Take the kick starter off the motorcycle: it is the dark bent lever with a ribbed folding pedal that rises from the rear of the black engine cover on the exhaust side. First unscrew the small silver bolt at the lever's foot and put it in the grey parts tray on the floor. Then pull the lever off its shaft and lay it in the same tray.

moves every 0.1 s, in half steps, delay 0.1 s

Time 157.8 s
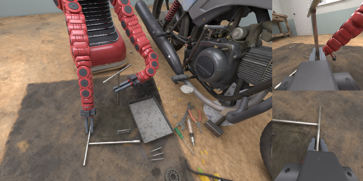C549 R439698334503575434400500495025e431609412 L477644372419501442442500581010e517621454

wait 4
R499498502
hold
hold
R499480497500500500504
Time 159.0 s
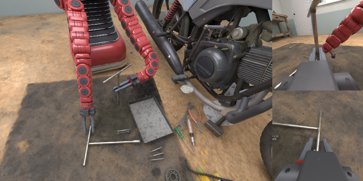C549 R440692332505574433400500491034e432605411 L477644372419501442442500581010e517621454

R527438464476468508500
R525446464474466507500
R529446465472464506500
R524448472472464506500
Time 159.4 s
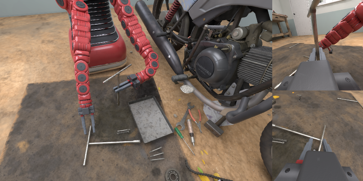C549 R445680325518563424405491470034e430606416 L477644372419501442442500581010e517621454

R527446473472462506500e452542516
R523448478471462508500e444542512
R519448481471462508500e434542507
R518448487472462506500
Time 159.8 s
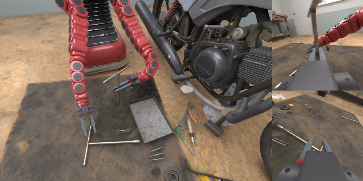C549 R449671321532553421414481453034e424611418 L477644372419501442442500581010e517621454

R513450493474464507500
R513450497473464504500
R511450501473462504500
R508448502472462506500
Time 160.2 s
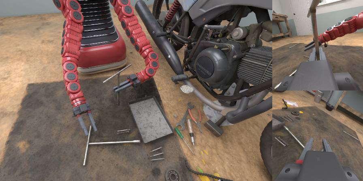C549 R453662319550540423429467437034e409618418 L477644372419501442442500581010e517621454

R506446505472462506500
R506446510472462506500
R503446513472462506500
R504446518472462506500
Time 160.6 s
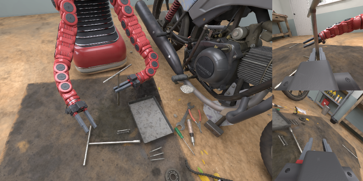C549 R454654320563532429445455430034e402620416 L477644372419501442442500581010e517621454

R505448521473462504500
R502448523473464504500
R504448527475462505500
R502448530474462507500
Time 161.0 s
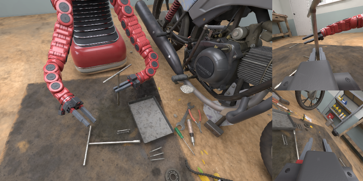C549 R456645324577524441463441428034e395619413 L477644372419501442442500582010e517621454

R503448533474462507500
R504452536474462507500
R506452541474462507500
R505450543474462507500
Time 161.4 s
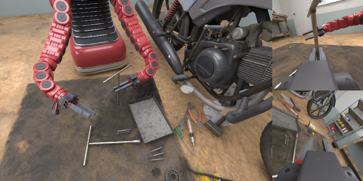C549 R456637330588520457483428433034e390615409 L477644372419501442442500581010e517621454

R504448545474462507500e486460470
R506450546475462505500e490456470
R507450548475462505500e492458471
R504450549472462506500e494456472
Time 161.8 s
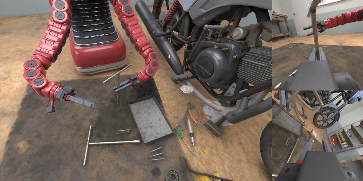C549 R458628338595518475501417444034e387609405 L477644372419501442442500581010e517621454

R504450549472462506500
R505452552474462507500
R505452552476462508500e493462474
R504454549476464508500e494466472
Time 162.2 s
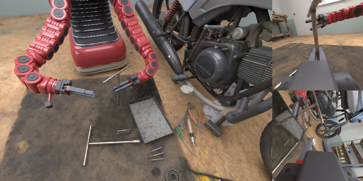C549 R459620349598521497518409462034e385601400 L477644372419501442442500582010e517621454

R504454549475464505500e496466473
R503460542478468504500e498468477
R501466537482474504500
R501476525489482503500
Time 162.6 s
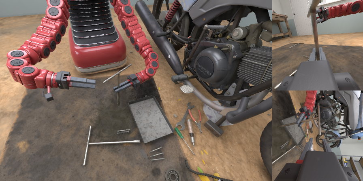C549 R460613356596525511527406479034e385597397 L477644372419501442442500581010e517621454

R501484516493488501500
hold
hold
hold
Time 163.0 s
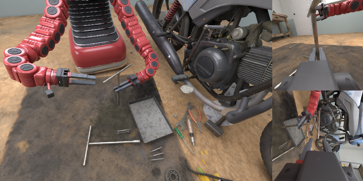C549 R460611359595526517529405485034e385595395 L477644372419501442442500581010e517621454

hold
hold
R502496501
hold
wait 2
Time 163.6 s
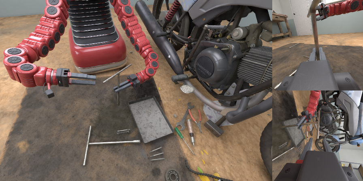C549 R460611359595526517529405485034e385594395 L477644372419501442442500581010e517621454

R508498502499500502500
R518500505
R532504507
R543508508
R549510509
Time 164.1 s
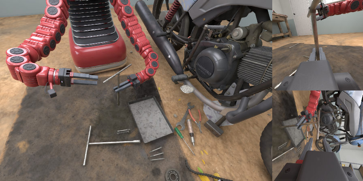C549 R464612359595527517529406485034e388596396 L477644372419501442442500581010e517621454

R549510509499500502500
R545508509
R537506508
R526504507
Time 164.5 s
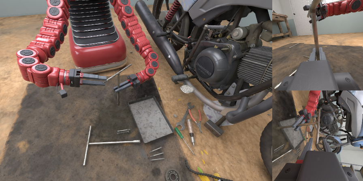C549 R472614361595528517530406485034e393597396 L477644372419501442442500581010e517621454

R516502504
hold
hold
hold
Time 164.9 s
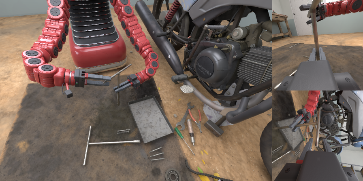C549 R475615361595528517530406485034e396598397 L477644372419501442442500581010e517621454

R499498502502500501466
hold
R501498503500500500500
hold
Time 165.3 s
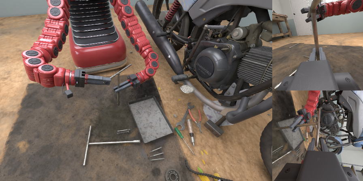C549 R475615361594528517531406485009e396598397 L477644372419501442442500581010e517621454

R500496500
hold
hold
hold
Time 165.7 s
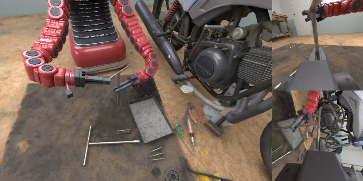C549 R475615361594528517531406485009e396598397 L477644372419501442442500581010e517621454

L499498502500500500535
hold
hold
hold
hold
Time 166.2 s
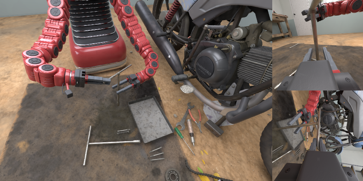C549 R475615361594529517531406486009e396598397 L477644372419501442442500581044e517622454

hold
L508496506
L520496514
L544494529
L568488542
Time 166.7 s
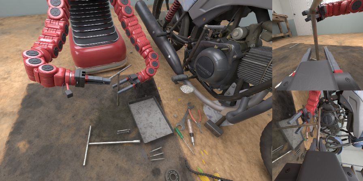C549 R475615361594528517531406485009e396598397 L478644373419501442442500581045e517622455

L584482547
L580478545500502500500
L565480536
L544482525
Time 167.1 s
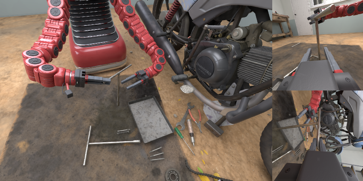C549 R475615361594528517531406485009e396598397 L492642381419501441441500581045e526620460

L524488515
hold
hold
hold
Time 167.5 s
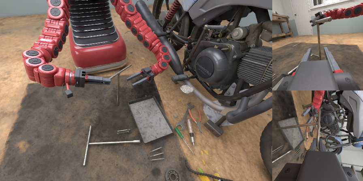C549 R475615361594528517531406485009e396598397 L498640384418501442442500582045e530617461

R504496497501502498500
R509494491501506498500
R517494480502512501500
R524494465502518501500 L500496500
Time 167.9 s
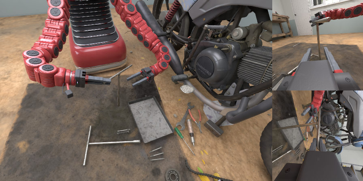C549 R476615361595528515531406485009e396598397 L498640384418501442442500582045e530617461

R534494450502526501500
R541494442503530499500
R545490433501534498500
R543488430502536496500
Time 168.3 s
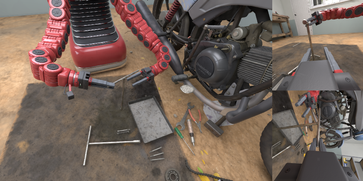C549 R483615351596529500529406480009e402599398 L498640384418501442442500582045e531616461

R541486429502536496500
R536488431501538494500
R532488433501536494500
R527490438502536492500
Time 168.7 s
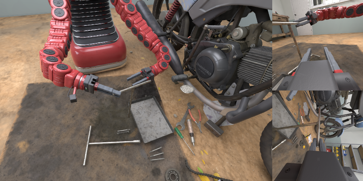C549 R489614339594528480523406474009e407599399 L498640384418501442442500582045e531616461

R525488443500536491500
R520490447500538491500
R516494452498536490500
R511496456499536488500
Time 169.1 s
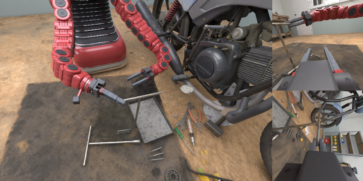C549 R494613328588525459513405470009e415601402 L498640384418501442442500582045e531616461

R508502463500536487500
R505506469500536487500
R498512474500534487500
R494516481498534486500
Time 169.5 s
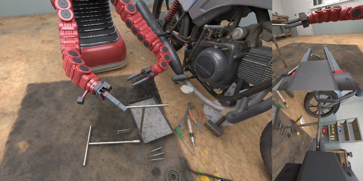C549 R496615320576518438498405469009e423606408 L498640384418501442442500582045e531616461

R489518490498534486500
R486522497497534485500
R479528505497534485500
R476534512497534485500
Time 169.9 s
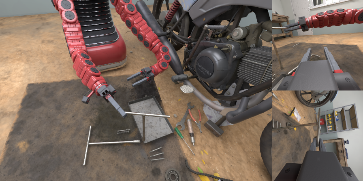C549 R494619318565513425485405472009e427611414 L498640384418501442442500582045e531616461

R472532524496532482500
R468528531493532483500e520528557
R464528535493530483500e516528556
R464528535494528486500e511530553
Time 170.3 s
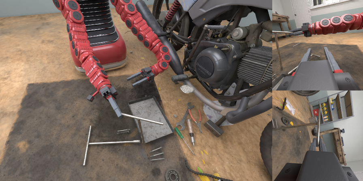C549 R489626321549505413471407479009e430618423 L498640384418501442442500582045e531616461

R469518534493522487500e508528542
R473516531494518490500
R479508523495512493500
R486500515496508494500
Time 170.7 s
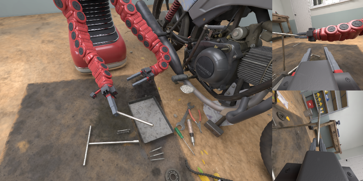C549 R484631327535499406462408487009e432622431 L498640384418501442442500582045e531616461

R493498510497504496500
hold
R498494504497500496500
hold
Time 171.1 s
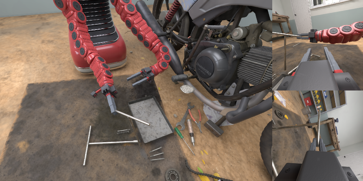C549 R482632329532497405460409490009e432624433 L498640384418501442442500582045e531616461

hold
hold
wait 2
R495492504497500496500
R495490504
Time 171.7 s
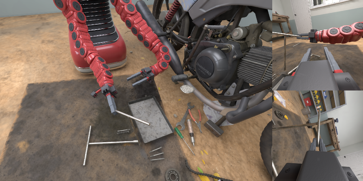C549 R482632329532497405460409490009e432624433 L498640384418501442442500582045e531616461

hold
hold
hold
R499498502
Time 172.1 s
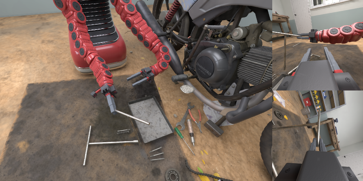C549 R482632329532496405459409490009e431624433 L498640384418501442442500582045e530616461

R500504500
R499512497
R504516497
R505516496
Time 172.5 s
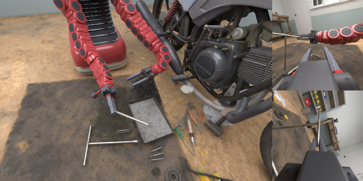C549 R482634329532496405459409490009e432625433 L498640384418501442442500582045e530616461

R509512496
R507508499
R504506502
hold
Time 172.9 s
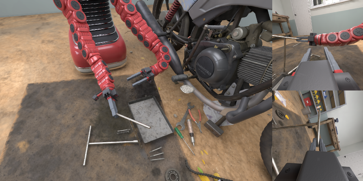C549 R483638328532496405459409490009e435625432 L498640384418501442442500582045e531616461

R499494502
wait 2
R499496502 L499500502
R499506502e500514500 L499510502e502508496
R499516502e500524500 L499518502e502518496
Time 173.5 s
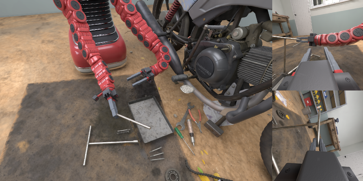C549 R483638327532496405459409490009e436625432 L498640384418501442442500582045e531616461

R499516502e499526502 L497520501e499522497
Le501512498
hold
hold
